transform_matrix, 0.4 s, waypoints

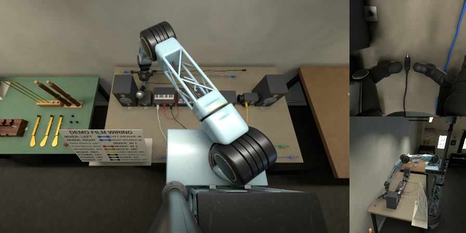R 728 452 4, 5 17 -98, 100 -4 4, 22, tips 0 -24 157, 30 125 157, 0 22 160, -30 125 156. Base. Head 0 69. Camera -5 203 1114, 36 0 -93, 0 -100 0
matrix: 0.031 0.998 0.046 0.728 0.985 -0.038 0.170 0.452 0.172 0.040 -0.984 0.004; gripper: 0.022; thumb: 0.000 -0.024 0.157; index: 0.030 0.125 0.157; middle: 0.000 0.022 0.160; ring: -0.030 0.125 0.156
base: 0.000 0.000 0.000
head: 0.000 1.200

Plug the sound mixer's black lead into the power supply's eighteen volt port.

matrix: 0.030 0.998 0.050 0.728 0.985 -0.038 0.171 0.453 0.172 0.044 -0.984 -0.003; gripper: 0.014; thumb: 0.000 -0.021 0.158; index: 0.030 0.125 0.156; middle: 0.000 0.017 0.160
head: 0.000 1.198
